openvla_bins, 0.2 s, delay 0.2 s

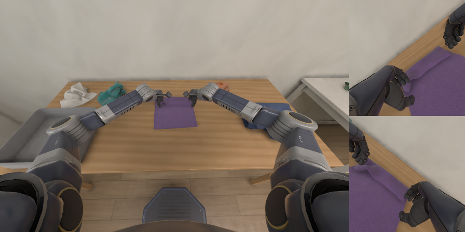R 112 -88 759, -10 55 83, -12 -83 54, 36, tips 15 21 124, 21 73 126, 4 72 125, -13 73 122, -28 75 109. L -88 -84 756, 9 55 83, -9 84 -54, 36, tips 15 -21 124, 21 -72 125, 4 -73 125, -13 -73 122, -28 -75 110. Base. Head 0 52. Camera 1427, 0 -62 -79

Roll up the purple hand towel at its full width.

126 141 119 127 132 130 133 128 128 128 128 128 128 128 128 128 128 128 128 128 129 128 124 143 117 127 120 118 134 128 128 128 128 128 128 128 128 128 128 128 128 128 128 128 128 128 128 128 128
